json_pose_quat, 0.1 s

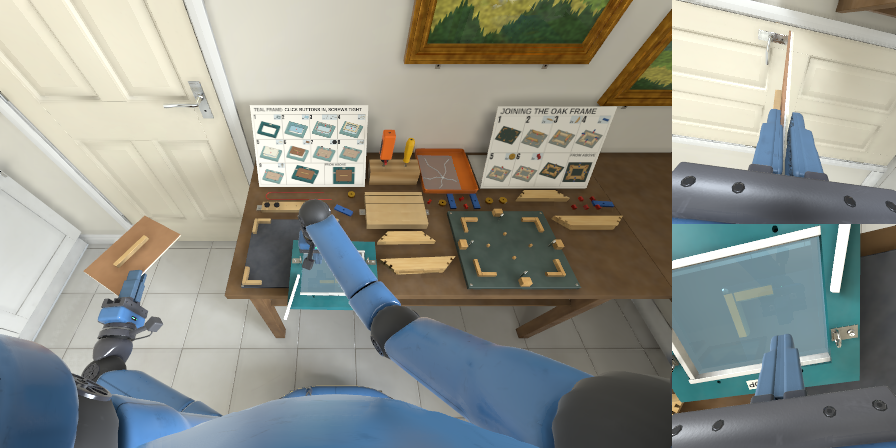R 523 53 75, 1 1 -100, 2 100 1, 0. L 414 502 179, 100 9 -1, -1 -1 -100, 10. Base. Head 0 55. Camera 103 0 856, 57 0 -82, 0 -100 0
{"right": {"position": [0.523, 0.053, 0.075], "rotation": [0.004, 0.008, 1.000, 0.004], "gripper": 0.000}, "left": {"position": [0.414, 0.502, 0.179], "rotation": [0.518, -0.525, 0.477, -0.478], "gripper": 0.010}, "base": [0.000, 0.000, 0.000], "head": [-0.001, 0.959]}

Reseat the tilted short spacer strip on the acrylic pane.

{"right": {"position": [0.483, 0.076, 0.075], "rotation": [0.008, 0.039, 0.999, 0.008]}, "left": {"position": [0.414, 0.501, 0.180], "rotation": [0.519, -0.524, 0.477, -0.478], "gripper": 0.000}, "head": [-0.004, 0.960]}
